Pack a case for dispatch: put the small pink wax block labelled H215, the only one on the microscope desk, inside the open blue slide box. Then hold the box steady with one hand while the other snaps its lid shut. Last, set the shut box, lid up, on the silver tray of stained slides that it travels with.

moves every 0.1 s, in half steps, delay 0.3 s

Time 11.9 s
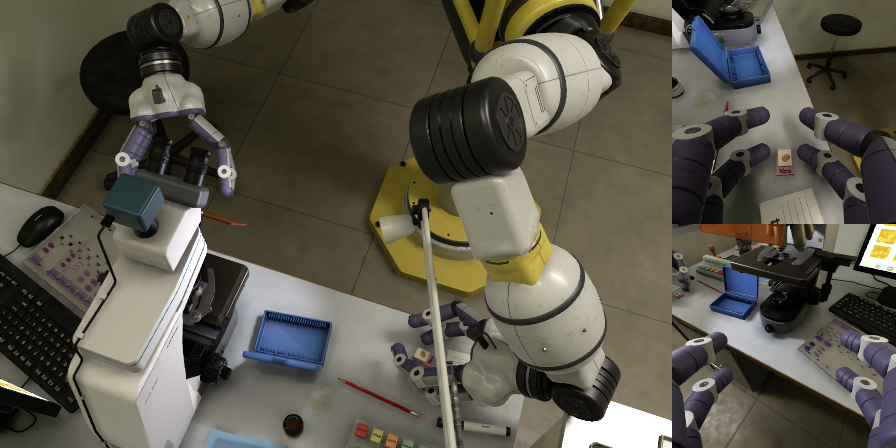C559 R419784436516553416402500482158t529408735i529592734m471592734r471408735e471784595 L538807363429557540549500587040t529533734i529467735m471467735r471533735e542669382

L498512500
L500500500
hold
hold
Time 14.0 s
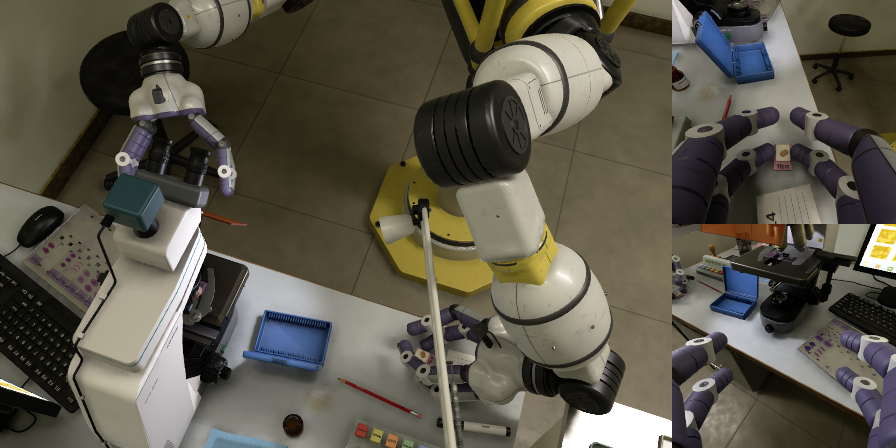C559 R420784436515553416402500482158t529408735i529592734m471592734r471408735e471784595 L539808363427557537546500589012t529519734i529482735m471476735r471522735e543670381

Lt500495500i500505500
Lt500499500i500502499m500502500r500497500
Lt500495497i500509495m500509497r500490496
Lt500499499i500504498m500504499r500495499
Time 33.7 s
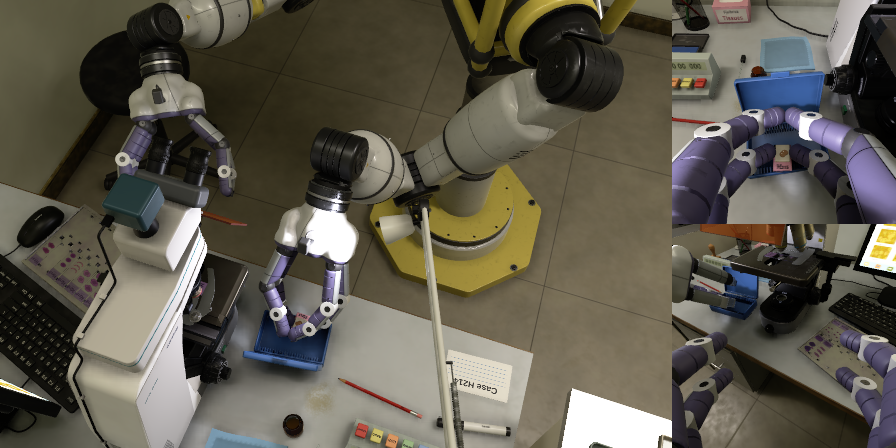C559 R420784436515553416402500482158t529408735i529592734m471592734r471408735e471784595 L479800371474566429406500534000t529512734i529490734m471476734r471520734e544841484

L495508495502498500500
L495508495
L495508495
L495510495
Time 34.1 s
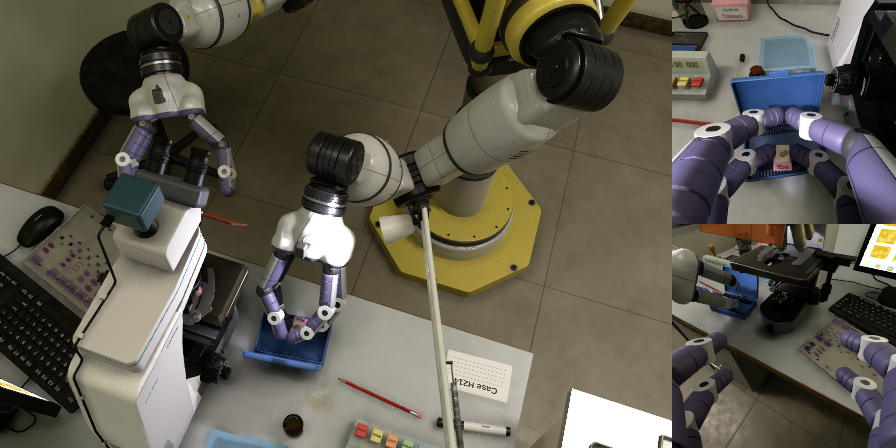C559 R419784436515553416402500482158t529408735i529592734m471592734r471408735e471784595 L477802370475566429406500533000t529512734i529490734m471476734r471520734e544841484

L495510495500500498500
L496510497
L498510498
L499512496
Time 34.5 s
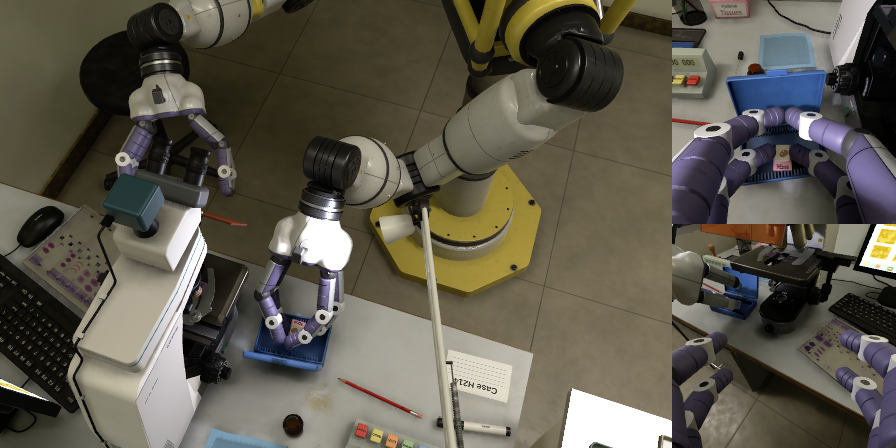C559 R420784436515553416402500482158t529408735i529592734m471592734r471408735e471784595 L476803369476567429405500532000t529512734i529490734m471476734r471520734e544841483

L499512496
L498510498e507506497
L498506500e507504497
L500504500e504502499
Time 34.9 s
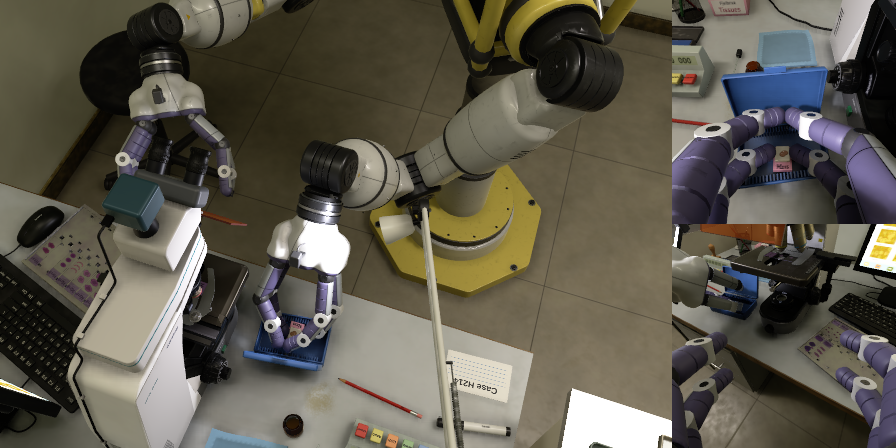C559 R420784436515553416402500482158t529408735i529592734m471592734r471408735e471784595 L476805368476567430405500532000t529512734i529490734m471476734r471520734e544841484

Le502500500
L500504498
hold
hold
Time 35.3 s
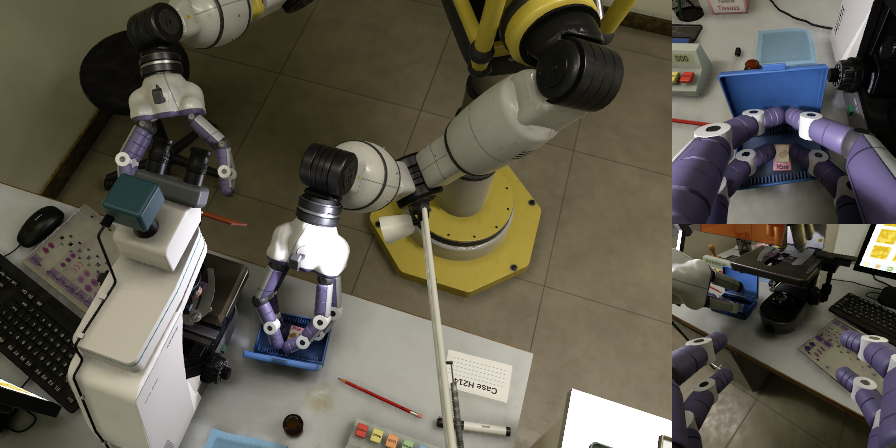C559 R420784436515553416402500482158t529408735i529592734m471592734r471408735e471784595 L475807368476567430405500532000t529512734i529490734m471476734r471520734e545842483

L500504500500498500500
hold
hold
hold
hold
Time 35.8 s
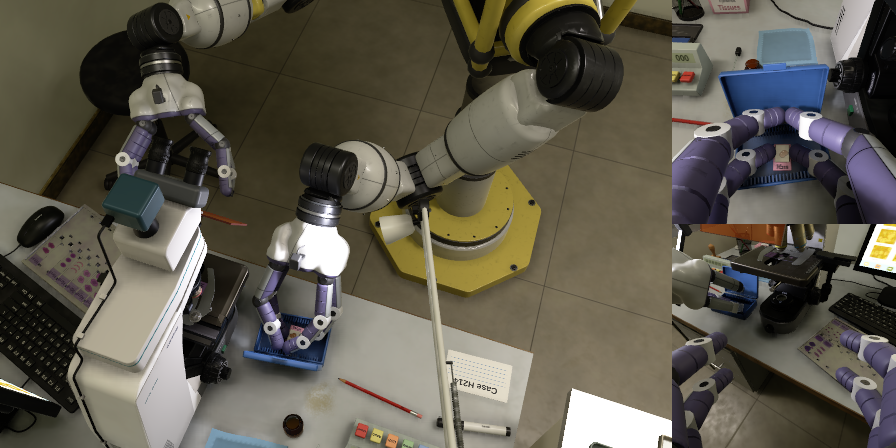C559 R420784436515553416402500482158t529408735i529592734m471592734r471408735e471784595 L475807368476567430405500532000t529512734i529490734m471476734r471520734e545842483

hold
L500504498
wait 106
L500502500
L500498500t500503500i500498500m500501500r500500499
Lt500510500i500488500m500498500r500505500
L500498502t500515500i500482500m500496500r500508500
L501498506500496500500m500495501r500508501
L502498511500490500500r500505501
L503500515500486500500t500502500
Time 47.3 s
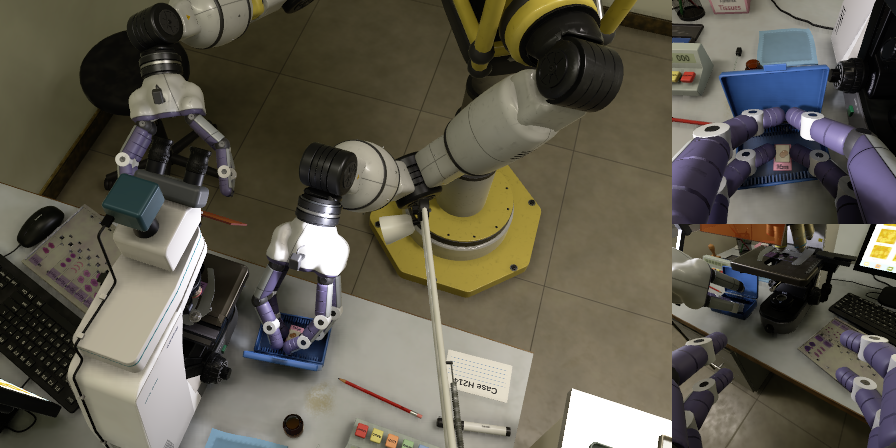C559 R419784436515553416402500482158t529408735i529592734m471592734r471408735e471784595 L475807368477567429405500531004t529516734i529487734m471476734r471522734e545842483

L505500519500486500500e498496514
L506500523500488500500e506502503
L508500526e511508494
L506500525m500500499e514510490
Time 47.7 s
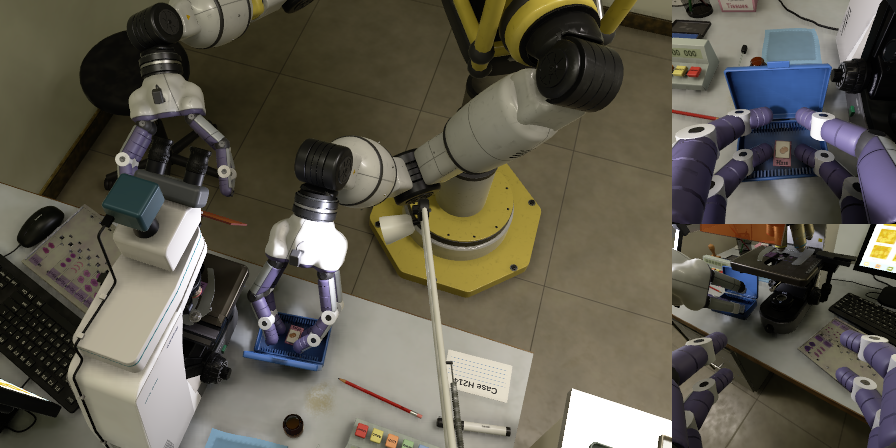C559 R419784436515553416402500482158t529408735i529592734m471592734r471408735e471784595 L476806369480567429404500527030t529528734i529472734m471471735r471529735e544841486

L506502525e514510490
L504502525e511506498
L504500521502498498500
L503500517
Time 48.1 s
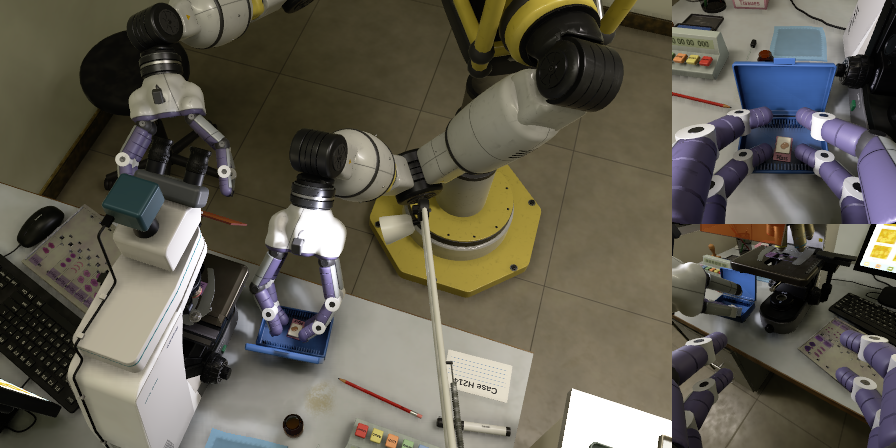C559 R420784436516553416402500482158t529408735i529592734m471592734r471408735e471784595 L478806375485567427402500520031t529529734i529472734m471471735r471529735e546842486

L502500513
L501494504498500500500
L501488496498502502500
L503480494496504501500
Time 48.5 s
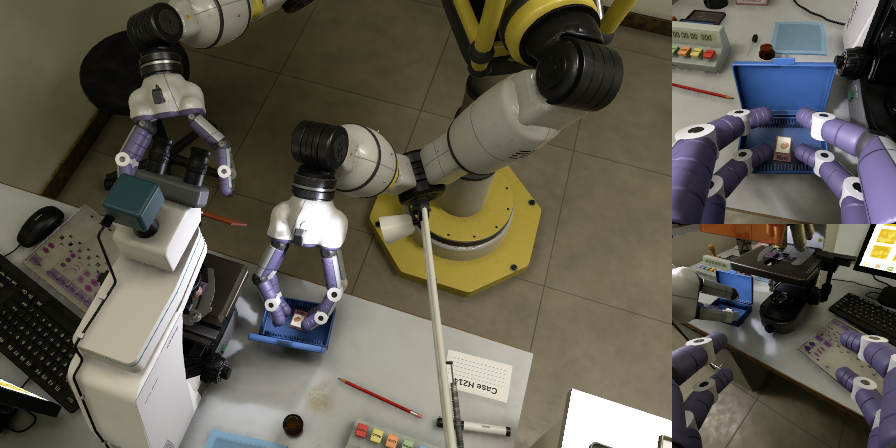C559 R419784436516553416402500482158t529408735i529592734m471592734r471408735e471784595 L479806380486567427402500520031t529529734i529472734m471471734r471529735e548843487

L505474497494506501500
L504474499494506501500
L504482501496506501500
L502492500
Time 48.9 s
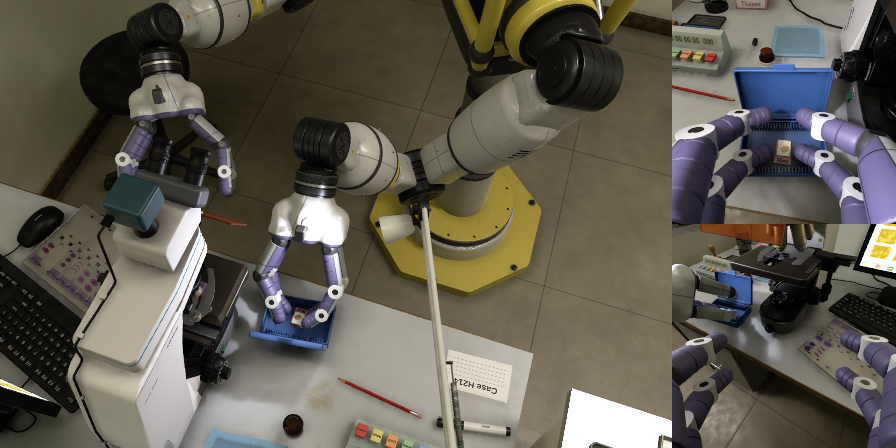C559 R419784436516553416402500482158t529408735i529592734m471592734r471408735e471784595 L479804380484566426402500521031t529529734i529472734m471471734r471529735e548843486

hold
L500500498
Le501502492
hold
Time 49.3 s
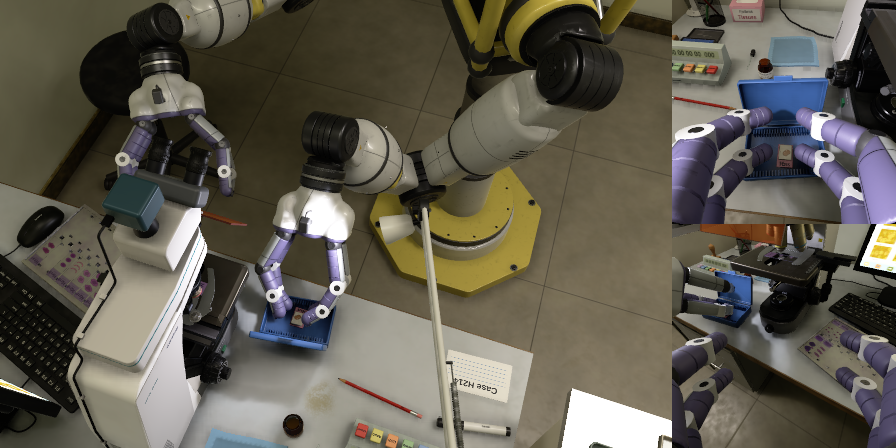C559 R420784436516553416402500482158t529408735i529592734m471592734r471408735e471784595 L480799380480563425403500525031t529529734i529472734m471471734r471529735e549844486

hold
Rt500498500i500503500m500503500r500497500 L502490498494502501500
L505476495486504502500
Rt500498500 L508464491479504504500
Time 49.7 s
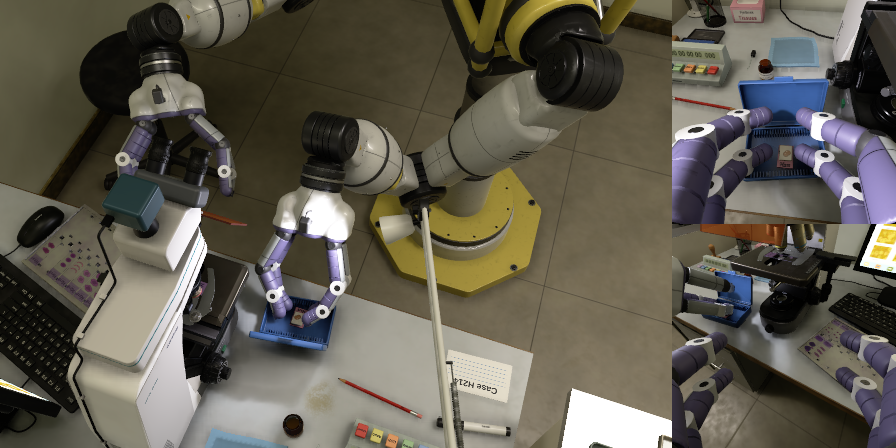C559 R420784436515553416402500482158t529408735i529592734m471592734r471408735e471784595 L480799380481563425403500525031t529529734i529472734m471471734r471529735e549844485

L508456487474504508500e547526476
L514452480468502509500e559532466
L517450473464500510500e570536460
L518454469464500510500e577536455
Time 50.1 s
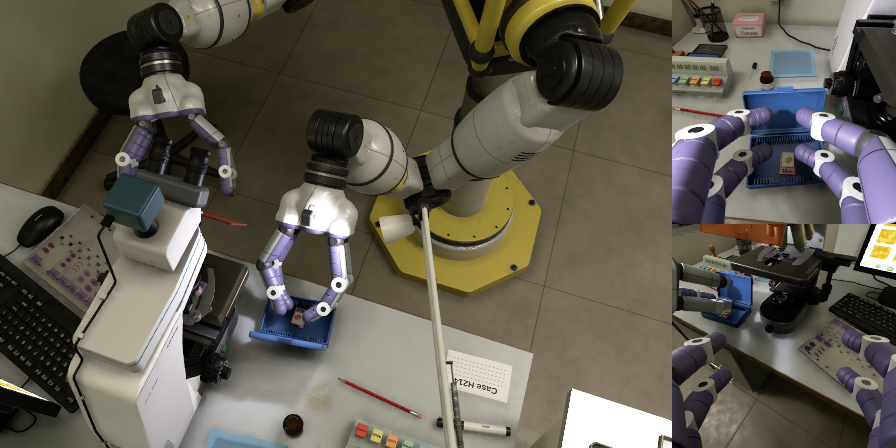C559 R420784436516553416402500482162t529406735i529594735m471594735r471406735e471784595 L481794378479556420404501526031t529529734i529472734m471471734r471529735e553846483

L517456462463500512500e585534446
L510460453463502512500e588530436
R502502498 L502464443461504511500e590526425
R509504494498502500500 L490472427464508510500e589522410
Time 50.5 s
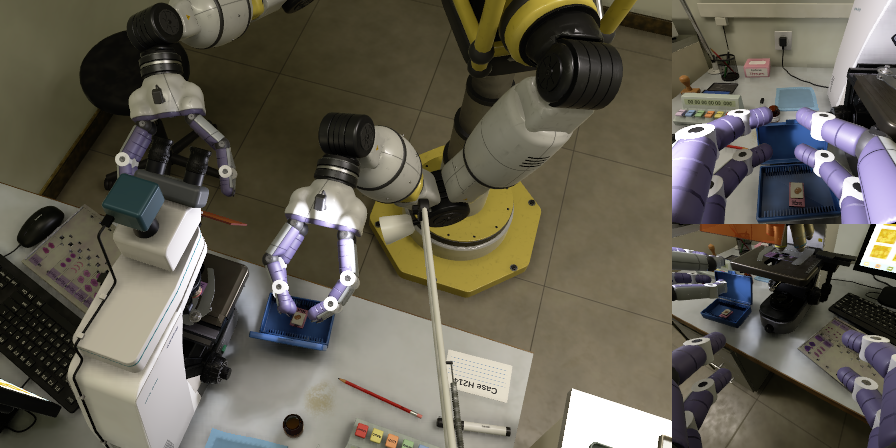C559 R419784436515553416402500482162t529406735i529594735m471594735r471406735e471784595 L484783373476534409404502526031t529529734i529472734m471471734r471529735e565853475

R519508487496502499500 L483484414470514507500e585512399
R532512481494504499500 L481492401477516504500e580504394
R543514475492506501500 L487500398485518503500e575496399
R550518470492506501500 L503506403495522505500e584494405
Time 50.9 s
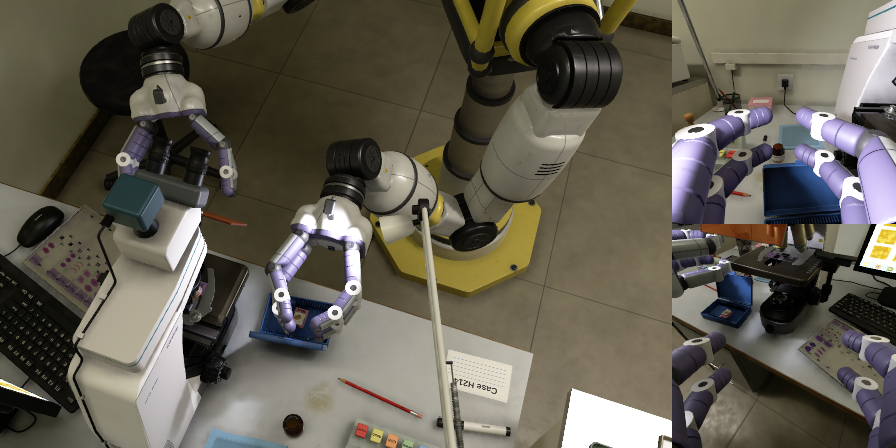C559 R420784436515552416402500482162t529406735i529594735m471594735r471406735e471785595 L484774360473508404404501528031t529529734i529472734m471471734r471529735e582858460

R555520465490506500500 L521512414505526509500e596490415
R557520463490506498500 L533518441514528511500e599490436
R559522466490508498500 L534522469520528512500e592488451
R557524465488508498500 L525526482525526510500e577486457
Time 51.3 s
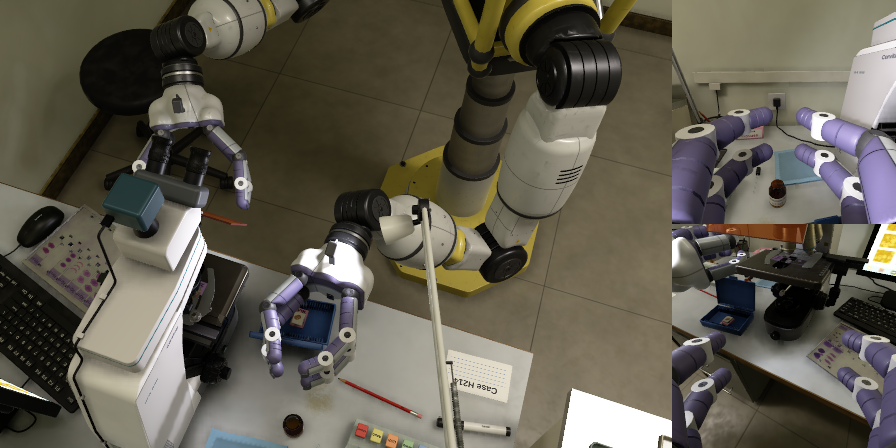C559 R428787430511548413401499487162t529406735i529594735m471594735r471406735e476794596 L481773339462496408408502538031t529529734i529472734m471471734r471529735e596857440

R557522465488506500500 L513526484529522509500e559484456
R557522465488506500500 L504524487529522509500e543480453
R559520464488506500500 L499520492529522507500e537480452
R559524464490508500500 L498518498529522507500e535478451
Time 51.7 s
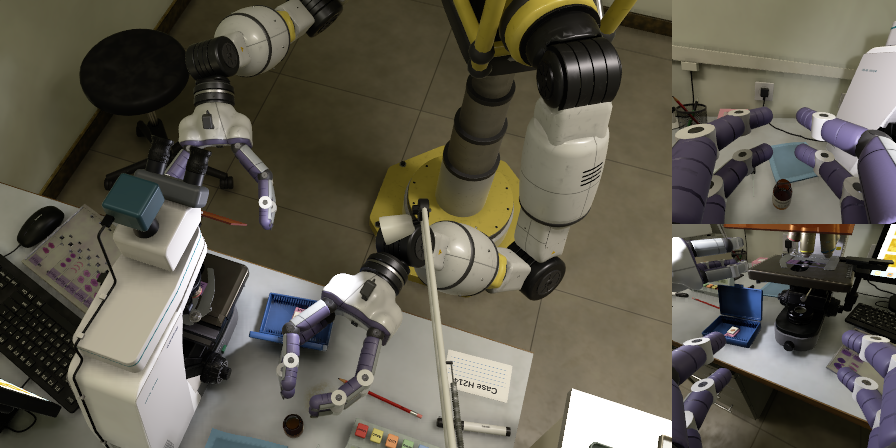C559 R441791422505542409400498493163t529406735i529594735m471594735r471406735e484805595 L486778331444504417417488555031t529529734i529472734m471471734r471529735e615855429

R557522463490508498500 L495514503529522507500
R557522465488508498500e532532502 L498512514529522507500
R559522464488506500500e528526503 L496508522529522507500
R557522465490506500500e542532493 L497506528527522509500
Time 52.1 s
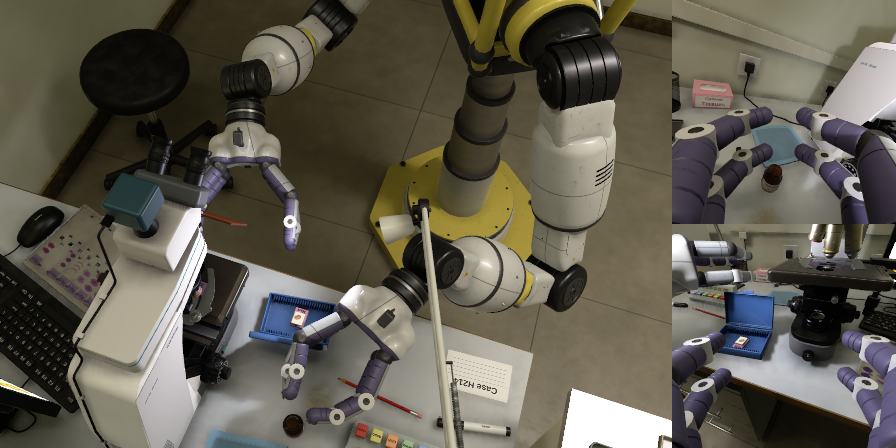C559 R453796415500534406400498499163t529406735i529594735m471594735r471406735e494816593 L485783330431516430429470563031t529529734i529472734m471471734r471529735e624851419

R559522466490506500500e553538485 L500504535527522509500
R557522465490508500500e540530491 L503502539527522511500
R555522467490508500500e538524492 L505498543526522513500
R548516470490506500500e547526486 L505496540522520512500
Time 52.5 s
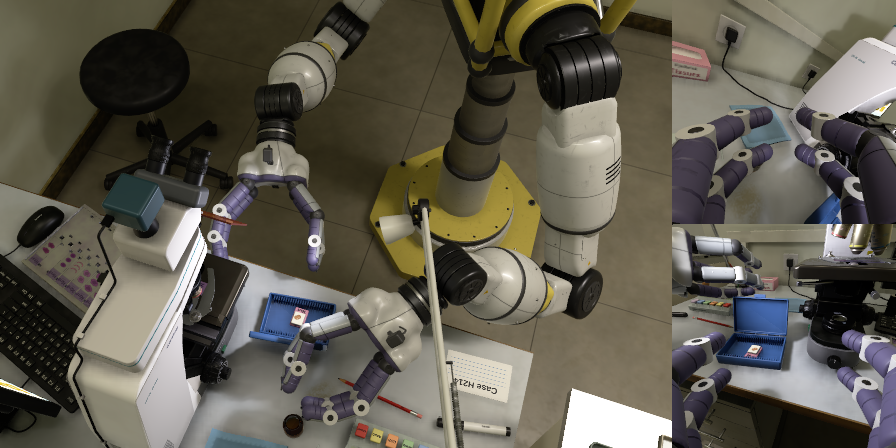C559 R465800407495527404400499505163t529406735i529594735m471594735r471406735e502823591 L484786335419524447442451566031t529529734i529472734m471471734r471529735e631847413

R541514475492506499500e549524484 L507496532519516509500
R529512483494504499500e532516491 L504496523513512506500
R520508489496502499500e515506497 L503494517509508506500
R511504494e502502500 L503498509
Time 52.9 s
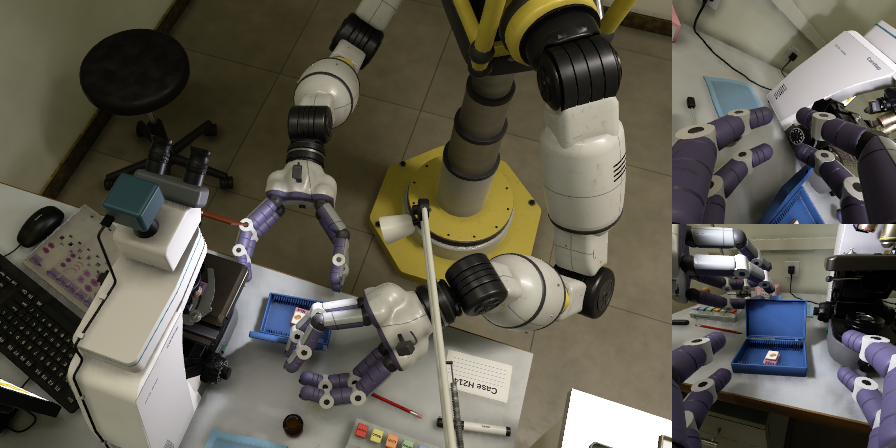C559 R475804400490521403401499510163t529406735i529594735m471594735r471406735e513829588 L484786344411525463456436563031t529529734i529472734m471471734r471529735e637846413

hold
hold
hold
Re485494505
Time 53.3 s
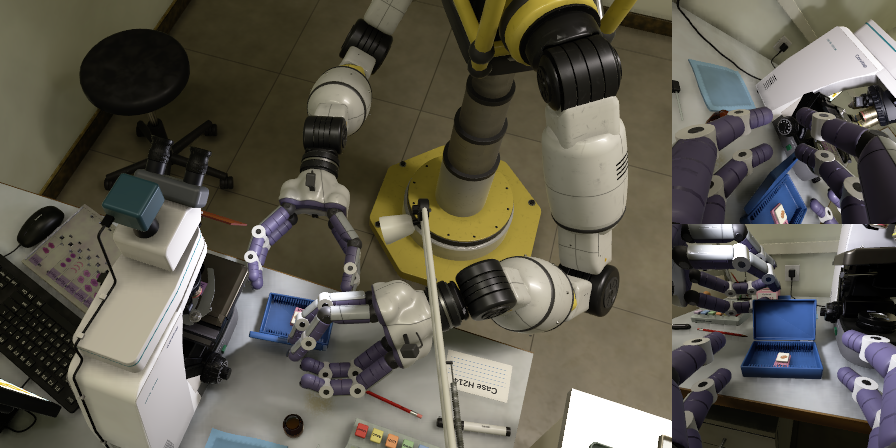C559 R481806397487517402401500513163t529406735i529594735m471594735r471406735e517831587 L485785349407524472464429560031t529529734i529472734m471471734r471529735e640846414

Re465484514
Re448474519
Re442468520
Re442466520
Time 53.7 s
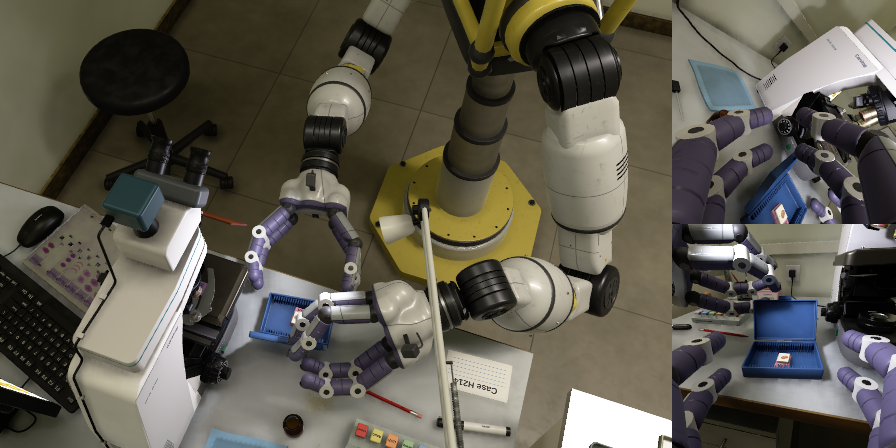C559 R481806397487517402401500513163t529406735i529594735m471594735r471406735e516831587 L485785349407524472464429560031t529529734i529472734m471471734r471529735e640846413

Re442464518
Re442460518
Re445458515
Re447458513
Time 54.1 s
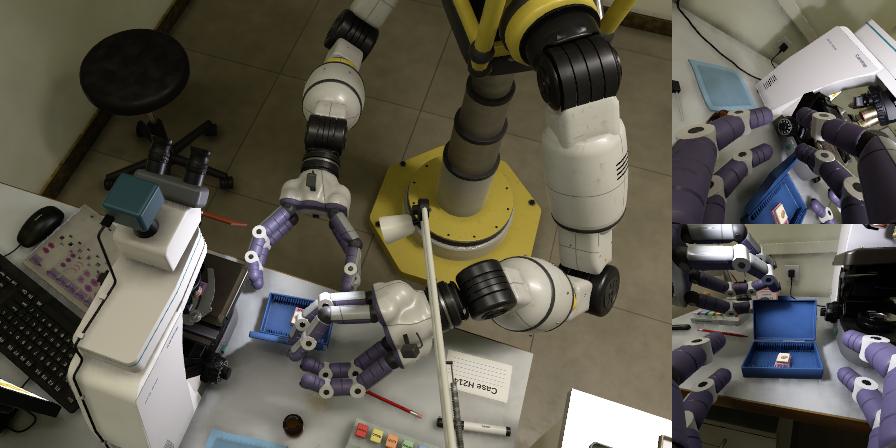C559 R481806396486517402401500514163t529406735i529594735m471594735r471406735e506825591 L485785349407524472464429560031t529529734i529472734m471471734r471529735e640846414

Re449456511
R499502494e461462503
R499502482500500502500e482474487
R496506465e504484468
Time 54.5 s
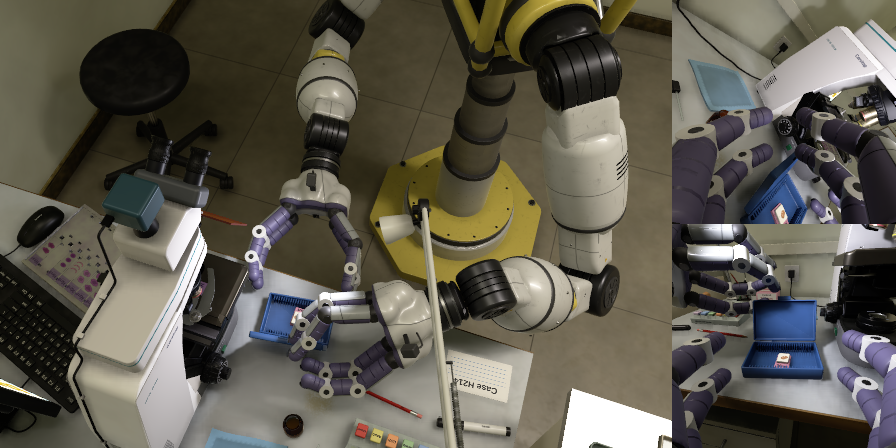C559 R481806397486517402401500514163t529406735i529594735m471594735r471406735e496818594 L485785349407524472464429560031t529529734i529472734m471471734r471529735e640846414

R496504453500502500500e518490454
R497504451500504498500
R496506453502504500500
R494504462502504500500
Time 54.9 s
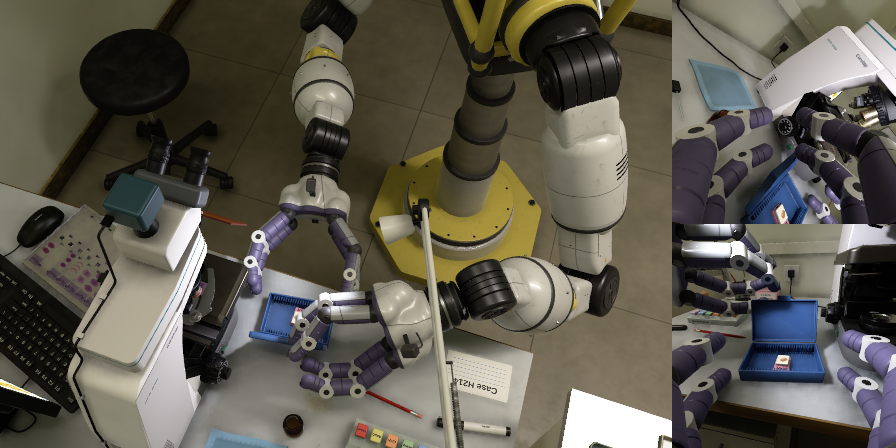C559 R480806393486516402401500514163t529406735i529594735m471594735r471406735e493813591 L485785349407524472464429560031t529529734i529472734m471471734r471529735e640846414

R497502473500504500500
R499502484
hold
R500500498
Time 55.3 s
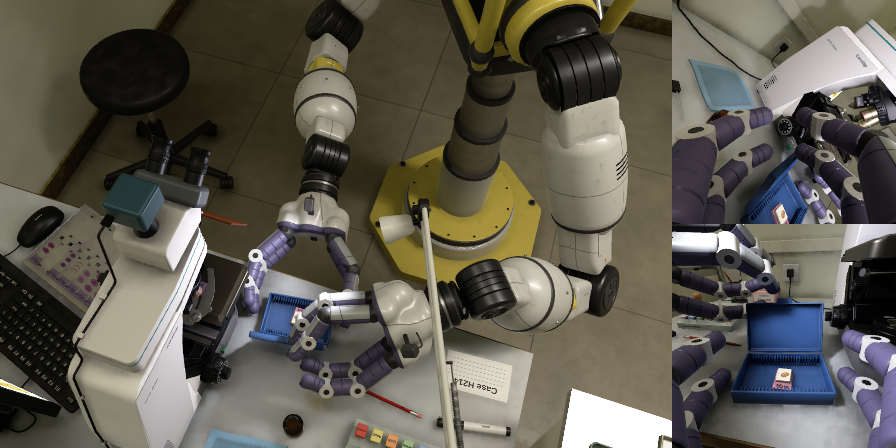C559 R479807383484517403401500516163t529406735i529594735m471594735r471406735e496810581 L485785349407524472464429560031t529529734i529472734m471471734r471529735e639846413

hold
hold
Rm500485502r500515502
hold
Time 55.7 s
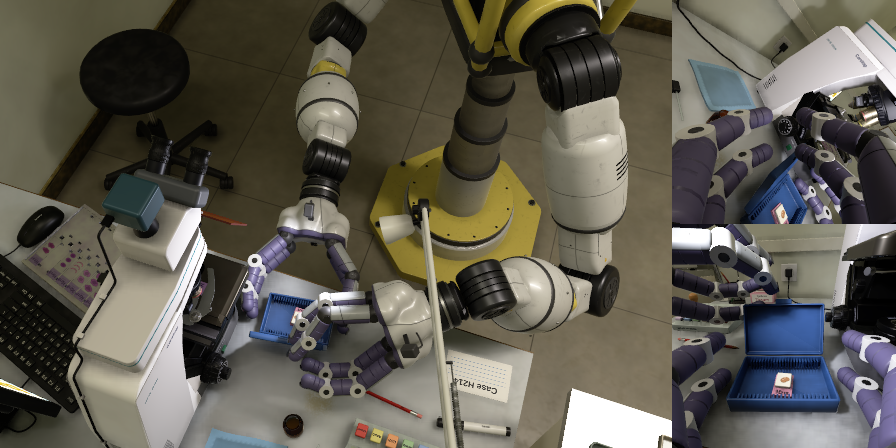C559 R479808380483517403401500517163t529406735i529594735m471594735r471406735e498810579 L485785349407524472464429560031t529529734i529472734m471471734r471529735e640846413

Rm500485502r500515502
Rm500487500r500512500
Rm500485501r500515501
hold
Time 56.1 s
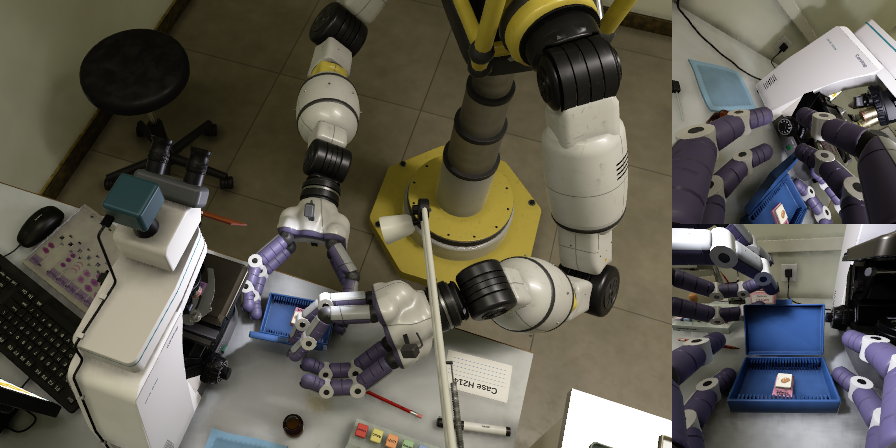C559 R479808380483517403401500517163t529406735i529594735m471587736r471413736e499810579 L485785349407524472464429560031t529529734i529472734m471471734r471529735e640846413

hold
hold
Rm500486500
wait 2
L496504513500504498500
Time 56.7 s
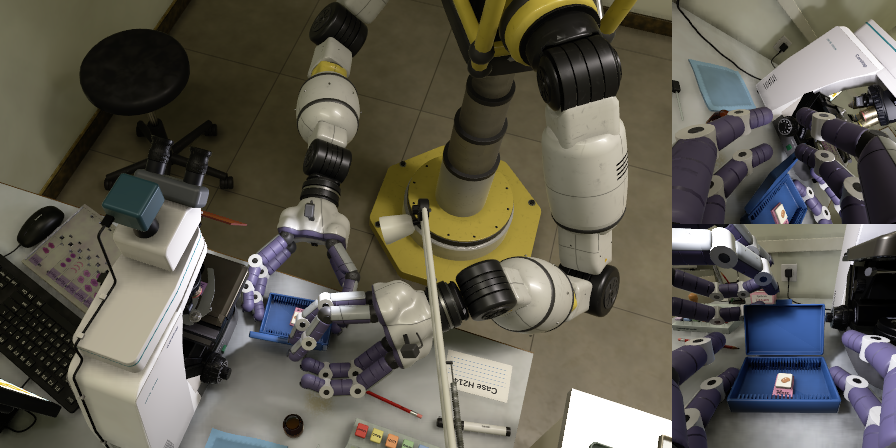C559 R479808380483517403401500517163t529406735i529594735m471580737r471419737e499810579 L485785349407524472464429560031t529529734i529472734m471471734r471529735e640846413

L491506529501508496500
L489502539499514494500
L486496544495520491500
L486492544494524489500
L484490544492528488500e516452430
L484492542490530488500m500500501
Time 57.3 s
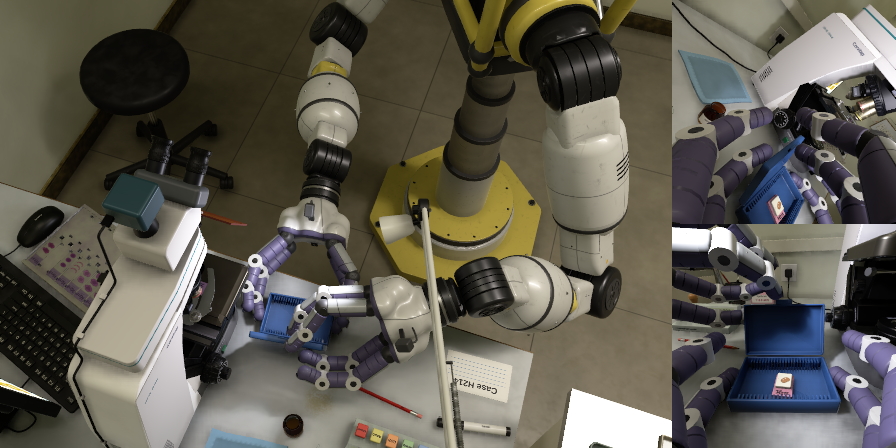C559 R479808380483517403401500517163t529406735i529594735m471580737r471419737e499811579 L484786354406526477466430562031t529529734i529472734m471471734r471529735e640845411

L484498542490528488500
L484504542490528490500
L484506542490528490500m500501500
L485510538490528490500
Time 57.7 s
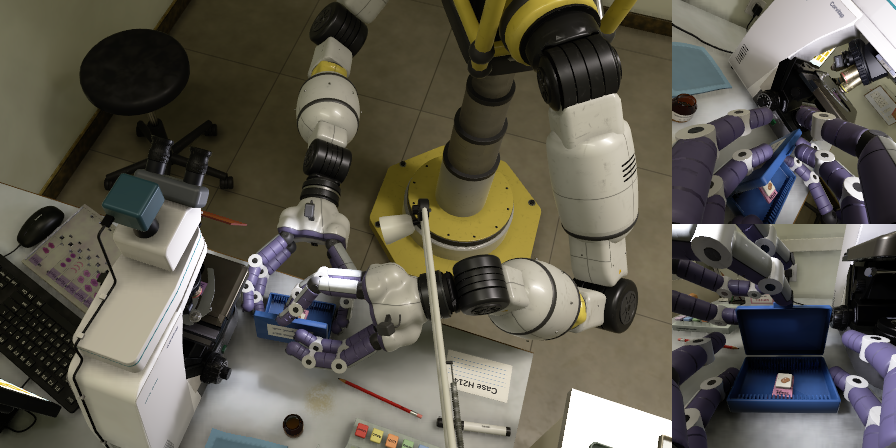C559 R479808380483517403401500517163t529406735i529594735m471580737r471419737e499810579 L481784364406532491471436571031t529529734i529472734m471471734r471529735e643836398

L483512538489528492500
L483516538489528492500
L484518534489528492500
L484520534489530492500
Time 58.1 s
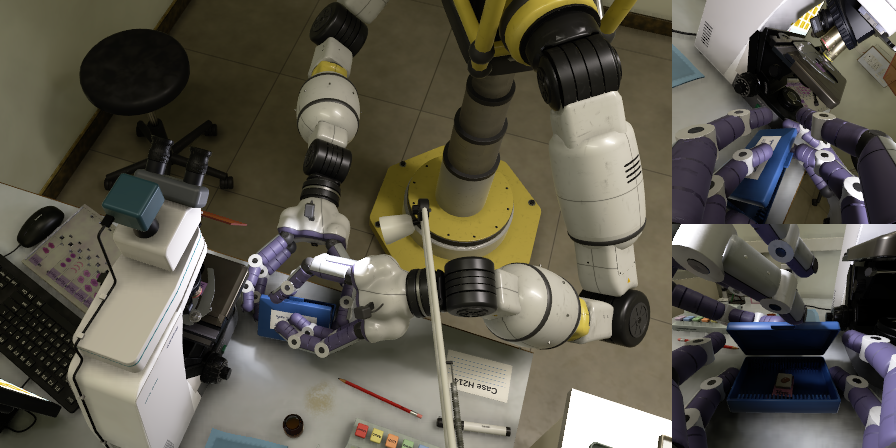C559 R479808380483517403401500517163t529406735i529594735m471580737r471419737e499810579 L477786375409540508483446582031t529529734i529472734m471471735r471529735e643827387

L485522530489528494500
L485524528489524494500
L488524522491520494500
L491520515494514497500
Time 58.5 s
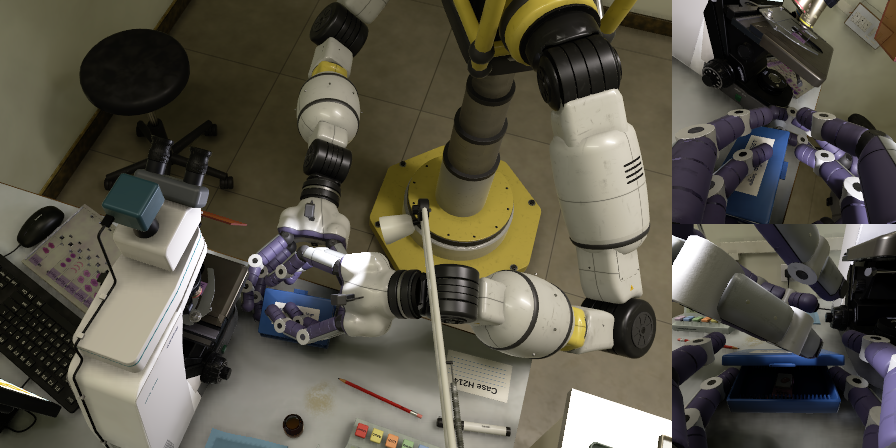C559 R479808380483517403402500517163t529406735i529594735m471580737r471419737e499811578 L474790382414546521496453588031t529529734i529472734m471471735r471529735e640820378

L496518510498508498500
L499516506
L499516506
L501518506m500498500
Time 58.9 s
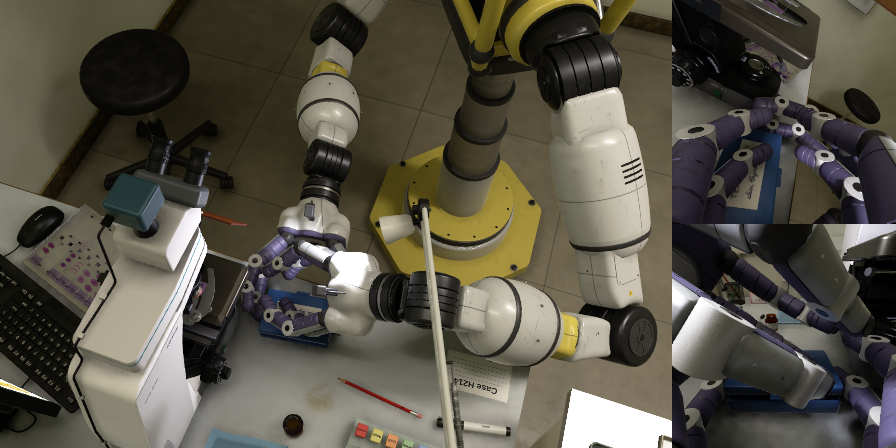C559 R479808380483517403402500517163t529406735i529594735m471580737r471419737e499811578 L471795388420552532510460591031t529529734i529472734m471471735r471529735e637815373

L501520506m500497501
L501520506502500498500m500495501
L501520504m500494502
Lm500493503
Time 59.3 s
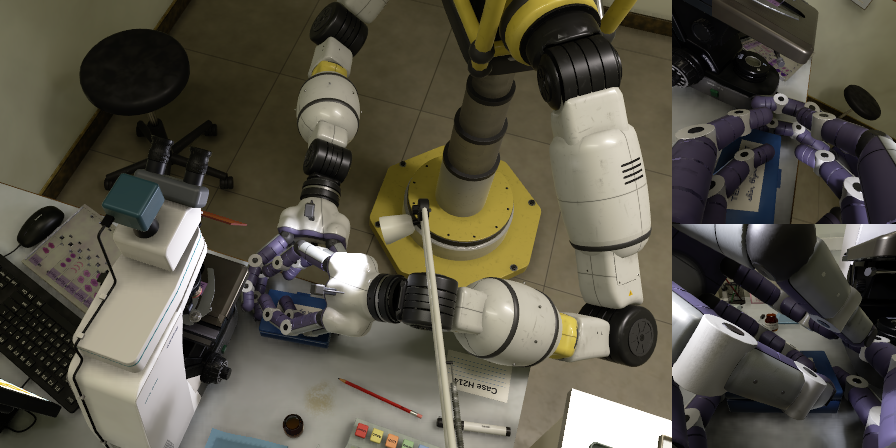C559 R479808380483517403401500517163t529406735i529594735m471580737r471419737e499810579 L471797389421552533512461591031t529529734i529472734m471474734r471529735e637815373

L499516504m500492504
Lm500490504
hold
L499514504m500489504
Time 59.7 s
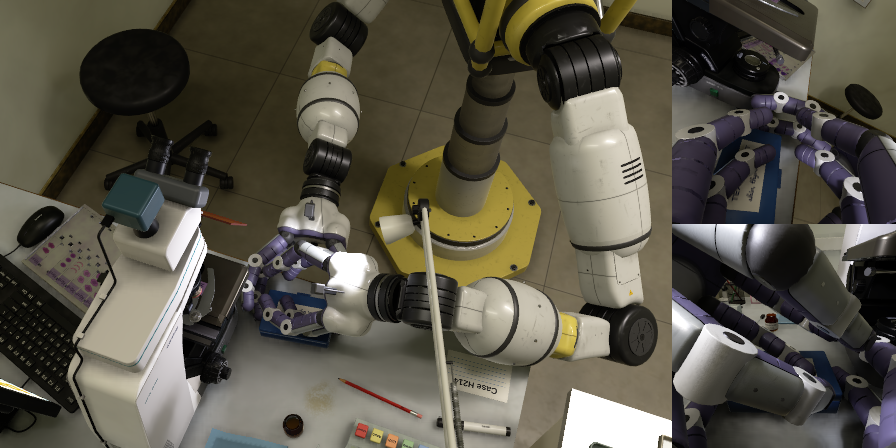C559 R479808380483517403401500517163t529406735i529594735m471580737r471419737e499810579 L471798389421552532513462592031t529529734i529472734m471476732r471529735e638816374

L499504504m500488504
L500494502m500487505
L504484490506492501500m500488504
L508478479510484504500
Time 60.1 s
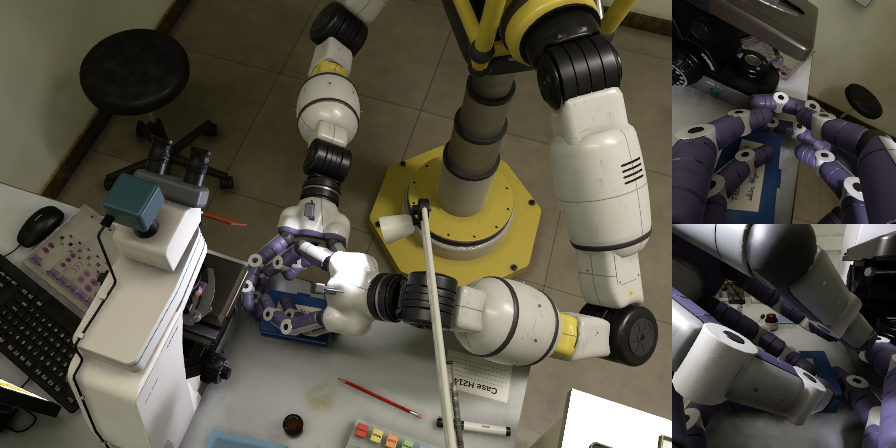C559 R479808380483517403401500517163t529406735i529594735m471580737r471419737e499810579 L471797389421552532512462592031t529529734i529472734m471475733r471529735e637815373

L515472470513478506500m500501499
L516468464513474508500m500507497
L517472462513472508500m500508497
R500498502 L517476460513470508500
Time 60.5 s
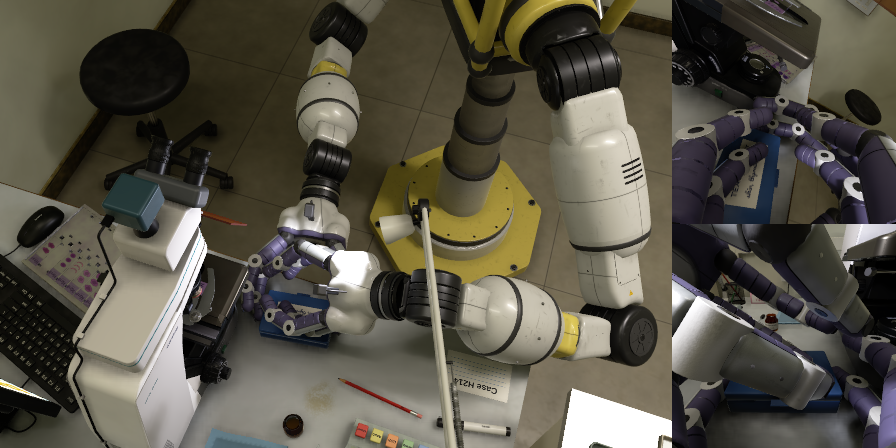C559 R479808380483517403401500517163t529406735i529594735m471580737r471419737e499810579 L472794388419551530507458591031t529529734i529472734m471463738r471529735e638816374

R501492506 L519482459513470508500
R502482514500502500500 L524486456512468510500
R501474527 L536492445512468512500
R501472539e495518530 L548498437512470512500
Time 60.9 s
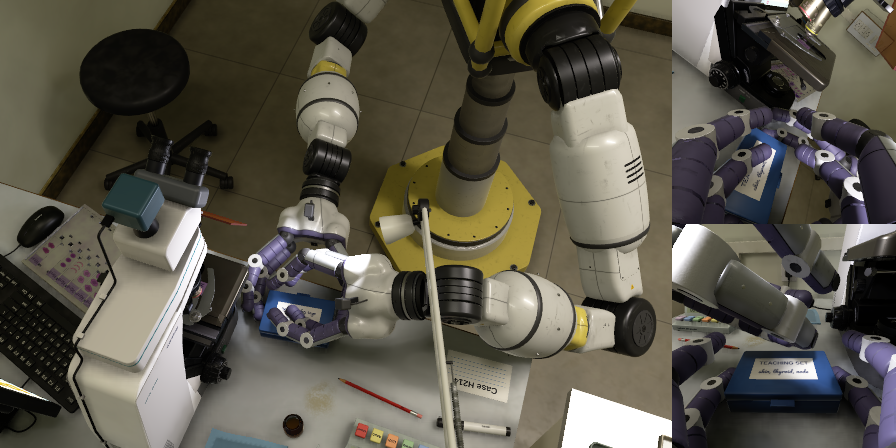C559 R479807380483517403401500517163t529406735i529594735m471580737r471419737e499810579 L475788379412544517492449586031t529529734i529472734m471470735r471529735e642823382

R494480556e488524547 L559504431510472512500
R489488571e481524564 L561506432510472510500
R477502585e472522580 L554506436508476510500
R466508589498500500500e466516589 L544504447507480507500
